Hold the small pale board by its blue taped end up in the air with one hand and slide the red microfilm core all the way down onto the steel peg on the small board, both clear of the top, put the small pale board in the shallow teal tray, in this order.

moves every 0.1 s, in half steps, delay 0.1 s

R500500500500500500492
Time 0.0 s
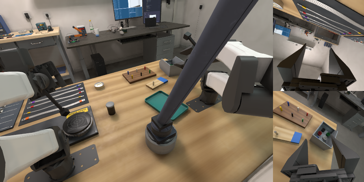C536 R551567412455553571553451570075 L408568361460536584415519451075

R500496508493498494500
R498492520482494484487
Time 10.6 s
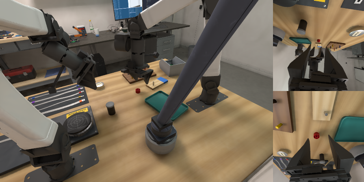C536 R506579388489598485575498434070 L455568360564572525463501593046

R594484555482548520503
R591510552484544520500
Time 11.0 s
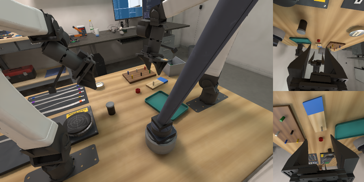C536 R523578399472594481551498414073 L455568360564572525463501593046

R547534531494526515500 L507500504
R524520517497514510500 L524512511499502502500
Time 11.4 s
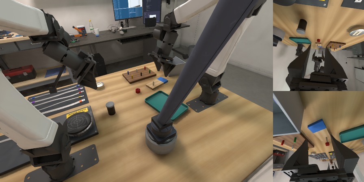C536 R532584404463591483537497407073 L458568361564572526463500593046

R500500500 L588548541494500505500
L602540551499500504500
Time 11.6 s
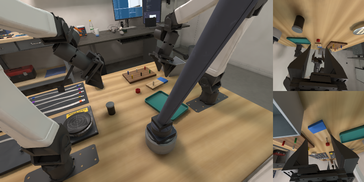C536 R532584404462591483536498407073 L463571364564573525463500593046

L608532559501498502500
L607528561502498501500
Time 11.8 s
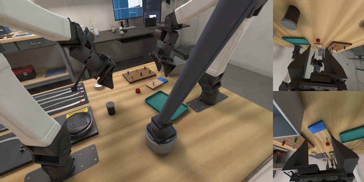C536 R532584404462591483536498407073 L475575370563574525463500593046

L603524562505498497500
L587524553
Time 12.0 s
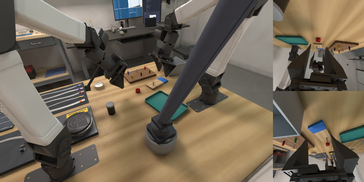C536 R532584404462591483536498407073 L483578374563574525463500593046

L567522543503498497500
L540514528
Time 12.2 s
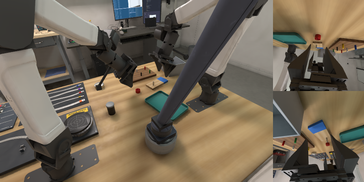C536 R532584404462591483536498407073 L492580379564572527463499593046

hold
L506502508
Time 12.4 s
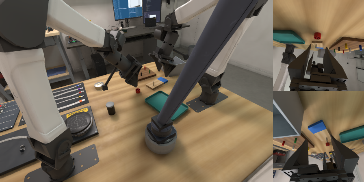C536 R532584404462591483536498407073 L496582381564572527462499593046

hold
hold
R502514501499500502500 L506512500499500498500
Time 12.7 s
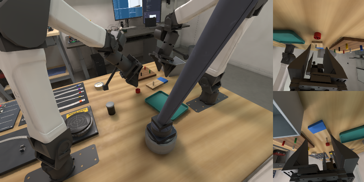C536 R532584404462591483536498407073 L496582381564572527462499593046

R502528499498500499500 L510524493495500494500
R502538499497498497500 L514538489493502494500
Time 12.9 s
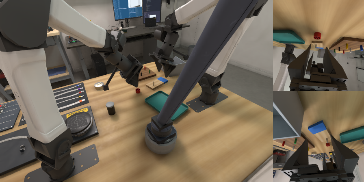C536 R532586404463591483536497407073 L497582381566571527462500593046

R502544501 L512546487493502494500
R504544501499500498500 L512546489
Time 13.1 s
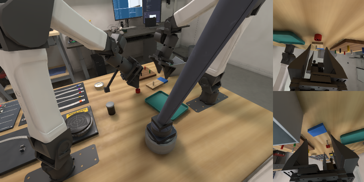C536 R532589404463591482537497407073 L498586381567570526463501593046

R504540499 L511540491495500496500
R504530501 L510534495
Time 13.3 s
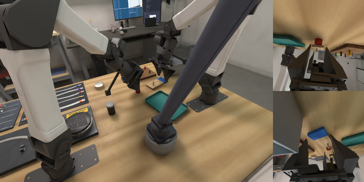C536 R532592404463591482537496407073 L498588381567569526463502593046

R504524501 L506528495496500499500
L504524493
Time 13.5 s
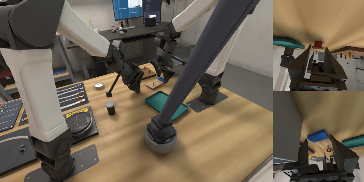C536 R532594404463591482537496407073 L499590381568569526463502593046

R504512499 L504520493
hold
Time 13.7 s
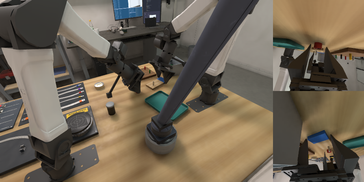C536 R532595404463591482537496407073 L499591381568569526463502593046

R504510499
hold
R504508501501500498460 L502512492498500501460
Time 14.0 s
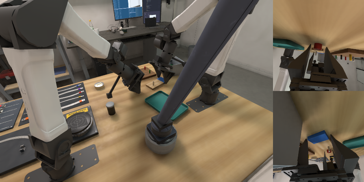C536 R532595404463591482537496407073 L499592381568569526463502593046

R504508501501500498460 L502512492498500501460
R504508501501500498460 L502512494496500501460
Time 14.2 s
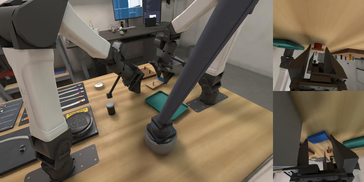C536 R532595404463591482537497407056 L499592381567569526463502593030

R503508497499500498490 L501510496498498499476
R504508499499500498490
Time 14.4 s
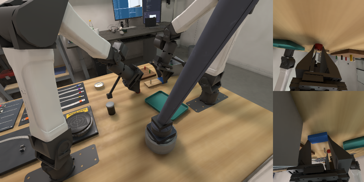C536 R532595404463591482537497407055 L499592381567569525463502593024

R504508499499500498490
L500510494496500501500
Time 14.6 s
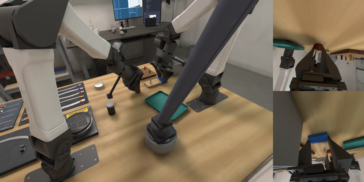C536 R532595404463591482537497407055 L499592381568569526462502593024

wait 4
R502486501501500498500 L499480496498500499500
R498464499502500501500 L499452496500500500500
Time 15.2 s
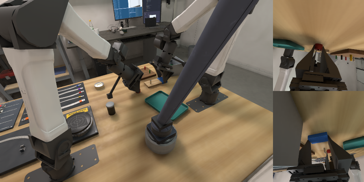C536 R532595404464591482537496407055 L499592381568569526462502593024

R492446491506500502500 L501424488501500502500
R480436482512498503500 L499410481507498506500
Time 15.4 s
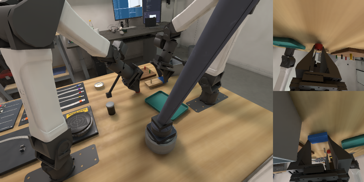C536 R532591403464592482537496407055 L498587379566571524462503593024

R470444462518496503500 L496414457511498512500
R464456444519496506500 L489426430512498516500
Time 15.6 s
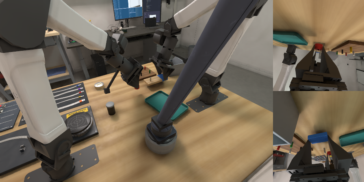C536 R530586400464592486539501408055 L498579376564572527462499593024

R461466426521494508500 L484436418513496520500
R462472416520496510500 L480444413510494522500
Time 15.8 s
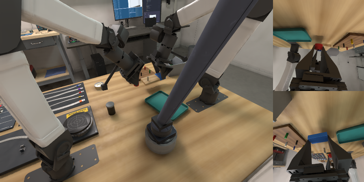C536 R525582393462592491540508409055 L497572368560574531462492592024

R458474415519496514500 L478448410511494520500
R457474421515498519500 L477446410513494519500
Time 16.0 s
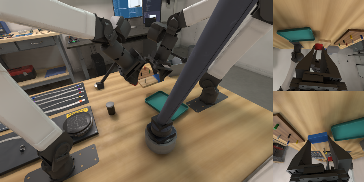C536 R521580384459591496542515410055 L496566360554576535461486591024

R458474423512498524500 L481444415516492517500
R459474421507498525500 L490446426517494513500
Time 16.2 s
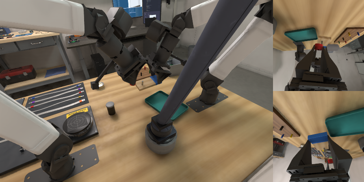C536 R517577377453588499541521411055 L495561353549577540461478589024

R463474429505498524500 L500470456510496507500
R470480445502498521500 L509492490506496502500
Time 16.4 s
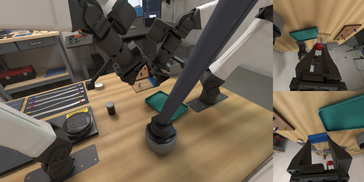C536 R514575369446584500541525412055 L495557347547577544461474588024

R482486468502500515500 L512500501
R489492486 L507500504
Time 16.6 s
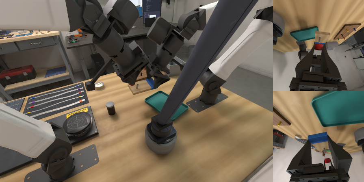C536 R512574366443582499540527412055 L495557347546576545460473587024

hold
hold
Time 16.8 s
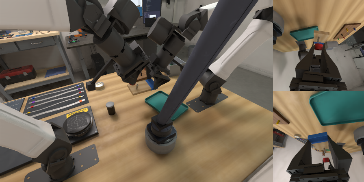C536 R512574365443582500540527412055 L496557347546576545460473588024

hold
L510504507499500498500
L517508511497500495500
L523512513497500495500
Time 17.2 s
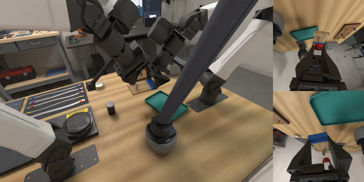C536 R512574365443582500540527412055 L496558348547576544460473588024

L520514516497500495500
L518518516495500494500
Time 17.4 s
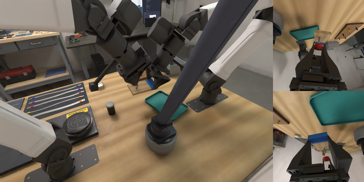C536 R512574365443582500540527412055 L498559349548576544460474588024

L517520513
L512520508
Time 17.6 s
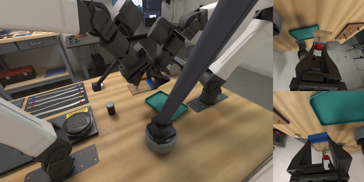C536 R512574365443582500540527412055 L499560350549576543460476588024

L507518504
hold
